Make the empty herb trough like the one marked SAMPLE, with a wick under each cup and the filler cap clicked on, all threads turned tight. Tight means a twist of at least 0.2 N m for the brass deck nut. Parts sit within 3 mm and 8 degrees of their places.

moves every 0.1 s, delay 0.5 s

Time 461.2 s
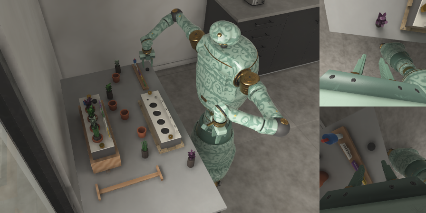C546 R478841683500600499598500522050e532759724 L575802483499600500473500596038e645764472

hold
R500499500
hold
hold
hold
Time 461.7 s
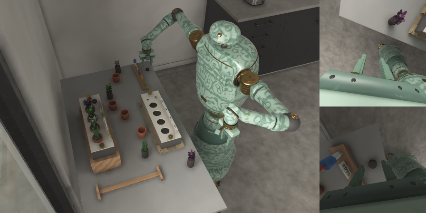C546 R477849694500600500596500526050e533758724 L584799478500600500454500589038e655761476

R500499499
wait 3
R500509497
R500518495
R500518496
R501512499500500500460
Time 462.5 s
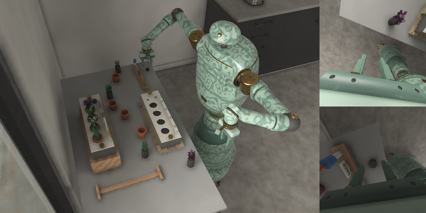C546 R477849693500600500596500527050e533758724 L584799478500600500454500589038e655761476

R501506500500500500460 L501500500
R501501500500500500460
R500500500500500500490
R500498500500499500490
R500489499500499500490
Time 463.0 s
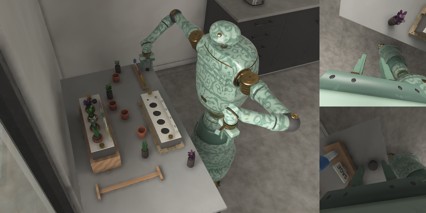C546 R477855692500600500596500526050e530760723 L584800478500600500454500589038e655761476

R501479496500497500500
R503473484500485500500
R505474471500473500500
R506478463500465499500
R506482460500463499500
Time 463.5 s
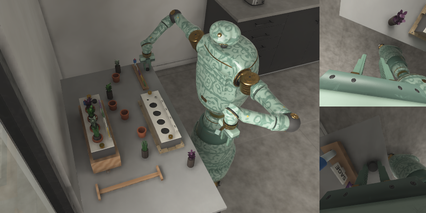C546 R477855692500600500596500527028e529760723 L584800478500600500454500589038e655761476

R507484459500462499500
R507486459500462500500
R507487460499462500500
R507488461499463499500
R507488460500463499500
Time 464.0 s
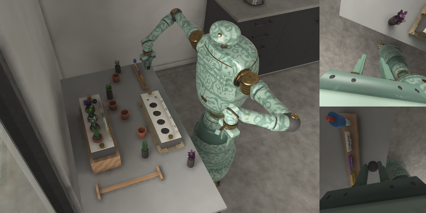C546 R479842679500600500577500564028e530758723 L584800478500600500454500589038e655761476

R507489460500463500500
R507490460500462500500
R507490460500462500500e473509477
R507490459500462499500
R506490459499462499500
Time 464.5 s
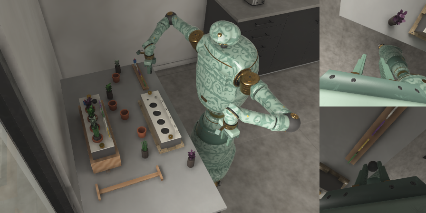C546 R483835657500600500516500599028e521762719 L584800478500600500454500589038e655761476

R507492460499462499500
R507493460499462500500
R507494460500463500500
R507494460500462500500
R507494460499463500500
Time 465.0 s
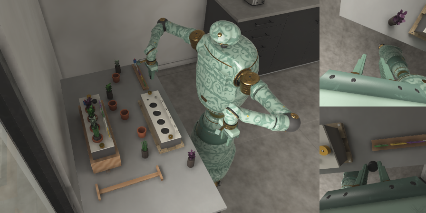C546 R487829636500600501448500585028e507768707 L584800478500600500454500589038e655760476

R508496460499462500500
R507498461500463500500
R506501463500465500500
R505505471499472500500
R504509480499481500500
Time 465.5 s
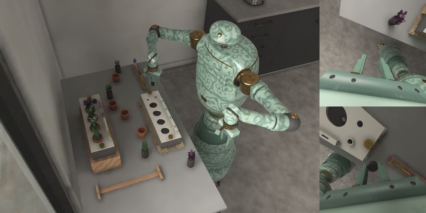C546 R491826614500600500405500531028e494770689 L584800478500600500454500589038e655761476

R502506491499491500500
R501502498
hold
hold
hold
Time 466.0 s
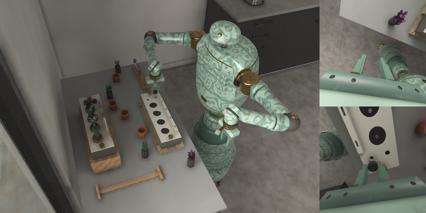C546 R494827596500600500404500471028e487770669 L584800477500600500454500589038e655761476

hold
hold
R501500501
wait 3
R501503499
R502507497
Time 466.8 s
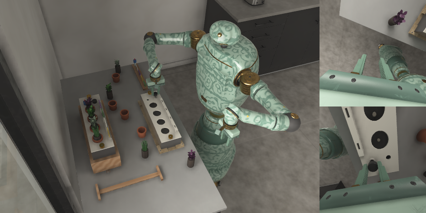C546 R494828594500600500406500467028e486770667 L584800478500600500454500589038e655761476

R502507497
R501506498
R500506501
R500507503
R501506502
hold
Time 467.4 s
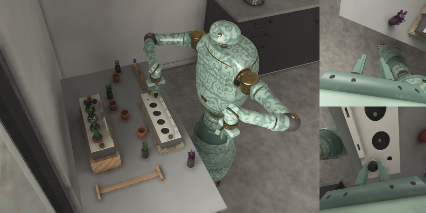C546 R495830594500600500406500467028e486771666 L584800478500600500454500589038e655760476

R501503500501499499500
hold
R500500500500500500500
hold
hold
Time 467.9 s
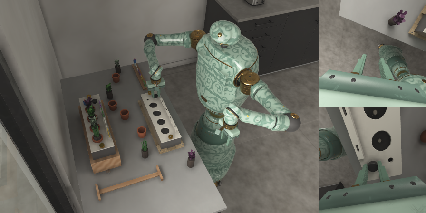C546 R495833594499600499406499467028e486773666 L584800478500600500454500589038e655760476

R501501501
R501503501
R500505500
R500506500
hold
R501505501
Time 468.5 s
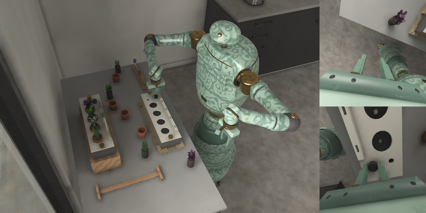C546 R495834594500600500406500466028e486773666 L584800478500600500454500589038e655761476

hold
hold
R501501501
R501497501
R501496501
hold
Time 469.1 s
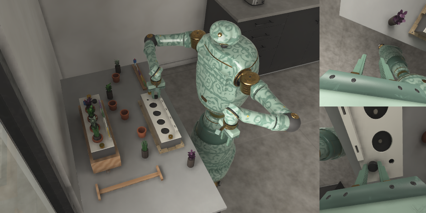C546 R495834594500600500406500466028e486774666 L584800478500600500454500589038e655760476

hold
R501496501500500500512
hold
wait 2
R499494500
R500482500
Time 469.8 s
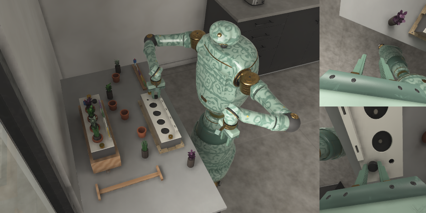C546 R495834594500600500406500466028e486774666 L584800477500600500454500589038e655761476

R498476508
R492477523
R486483536500500499504
R482488545
R481492550501500500500
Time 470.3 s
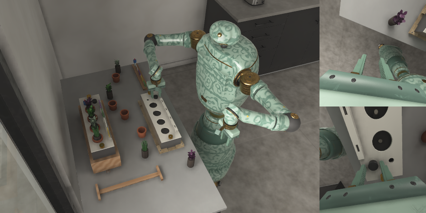C546 R495833594500600500406500466040e486773666 L584800477500600500454500589038e655761476

R481494551
R481496552
R480497552
R481498552
R481499552
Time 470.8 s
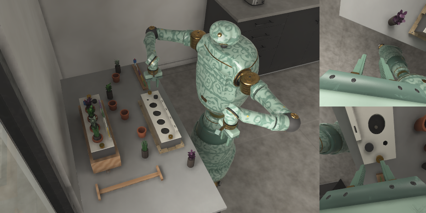C546 R490822607500600499406500466044e490766681 L584800478500600500454500589038e655760476

R481500551
R481501550
R480502552
R480502552
R480503551
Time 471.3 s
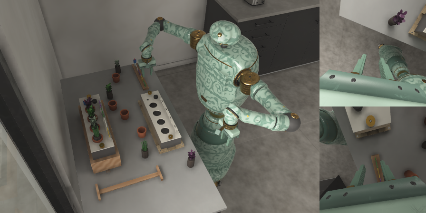C546 R479820635500600499406500466044e504763703 L584800478500600500454500589038e655760476

R481504550
R481505550
R481506551
R480508551
R481510549
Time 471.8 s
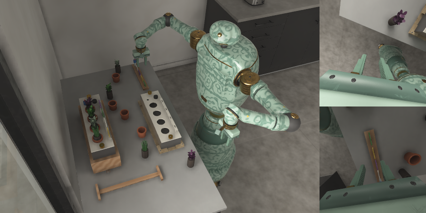C546 R468821662500600500406500466044e518763716 L584800478500600500454500589038e655760476

R484513541501500500500
R489514528
R494512515
R498506505
hold
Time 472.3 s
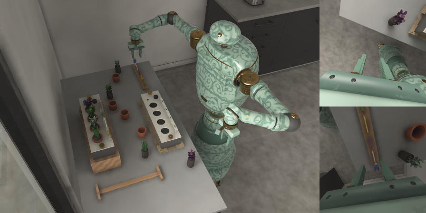C546 R458824689500600499406500466044e524762720 L584800478500600500454500589038e655760476

hold
hold
hold
R499499500
R499499499
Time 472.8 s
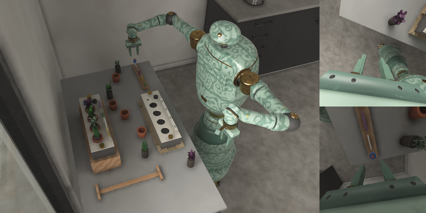C546 R452830703500600500406500466044e522762719 L584800478500600500454500589038e655761476

hold
hold
hold
R502508497
R503517494
R503524494
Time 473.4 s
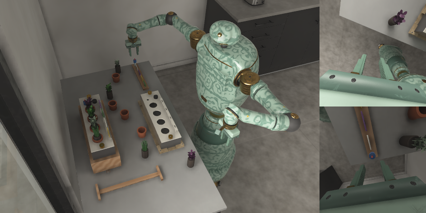C546 R452830702500600500406500466044e522762719 L584800478500600500454500589038e655761476

R502526497
R501519499
R501511500
R501505500
hold
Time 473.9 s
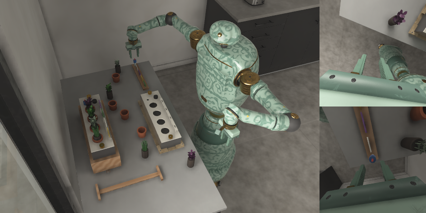C546 R453835700500600500406500466044e522763719 L584800478500600500454500589038e655761476

hold
R500500500500500500460
R500500501500500500460
R500499500500500500477
hold
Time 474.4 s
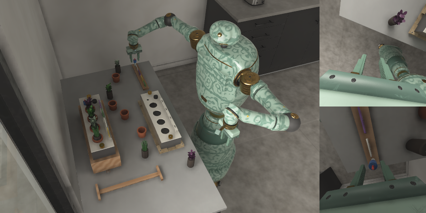C546 R453842700500600500406500466044e520764718 L584800478500600500454500589038e655761476

R500498500
R501490500
R501480500
R500473501
R500470500
R501470495
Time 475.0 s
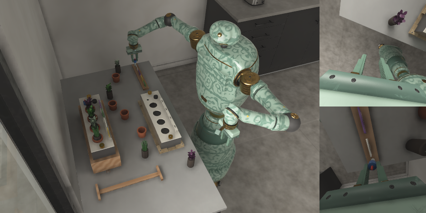C546 R453842700500600500406500466022e520764718 L584800478500600500454500589038e655761476

R503472488
R507476472
R511480457
R513484449
R513487447
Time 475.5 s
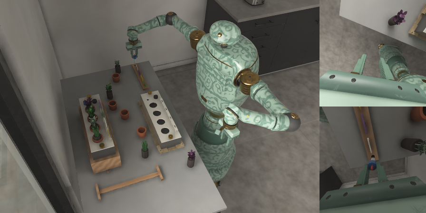C546 R453832700500600500406500466022e522762719 L584800478500600500454500589038e655760476

R513490447
R514491446
R514492446
R514493446499500500500
R514494445e474500477
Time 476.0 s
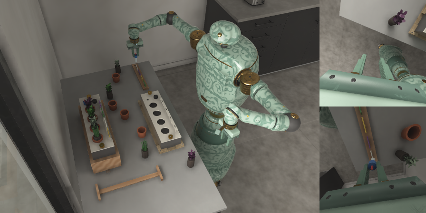C546 R457819683500600501406500466022e521762718 L584800478500600500454500589038e655761476

R514495445
R514494445
R514496446
R514497446
R514498446
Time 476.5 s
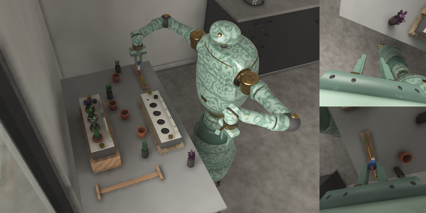C546 R465815655500600501406500466022e511763711 L584800478500600500454500589038e655761476

R514499446
R514500446
R514503446
R513506449
R510510462
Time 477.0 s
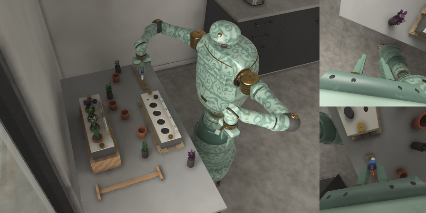C546 R473812625500600501406500466022e496764694 L584800478500600500454500589038e655761476

R506512477
R502508490
hold
hold
hold
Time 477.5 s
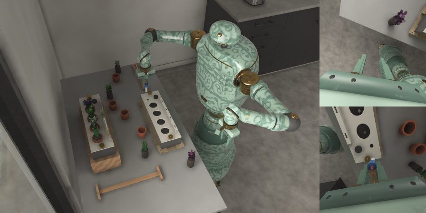C546 R480813597500600501406501466022e486766669 L584800477500600500454500589038e655761476

hold
hold
R501500501
hold
hold
hold
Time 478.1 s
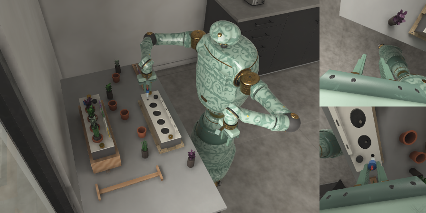C546 R482817590500600500406500466022e485768663 L584800478500600500454500589038e655761476

R501503498486500495500
R502506496474500491500
R500506499479500493500
R499505501
R500506500
R500507500
R500506501
